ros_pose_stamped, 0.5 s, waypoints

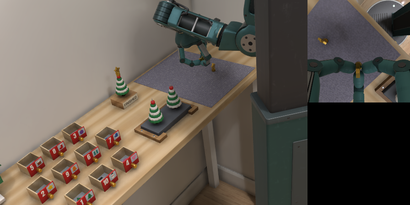R 314 157 941, -2 -23 -97, -81 57 -12, 8, tips 0 -15 137, 12 7 137, -6 3 135. Base. Camera -827 353 1592, 83 -1 -55, -13 -98 -17
pose: {position: {x: 0.3145, y: 0.1568, z: 0.9413}, orientation: {x: 0.453, y: -0.884, z: 0.099, w: 0.061}}
gripper: {position: 0.0077}
thumb: {thumb_x: 0.0000, thumb_y: -0.0154, thumb_z: 0.1370}
index: {index_x: 0.0123, index_y: 0.0071, index_z: 0.1370}
middle: {middle_x: -0.0060, middle_y: 0.0035, middle_z: 0.1352}
base: {forward: 0.0000, left: 0.0000, turn_left: 0.000}

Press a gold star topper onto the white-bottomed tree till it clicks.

pose: {position: {x: 0.2372, y: 0.2389, z: 0.9730}, orientation: {x: 0.691, y: -0.711, z: 0.122, w: 0.036}}
gripper: {position: 0.0000}
thumb: {thumb_x: 0.0000, thumb_y: -0.0109, thumb_z: 0.1336}
index: {index_x: 0.0073, index_y: 0.0041, index_z: 0.1331}
middle: {middle_x: -0.0050, middle_y: 0.0035, middle_z: 0.1352}
base: {forward: 0.0001, left: 0.0000, turn_left: 0.000}
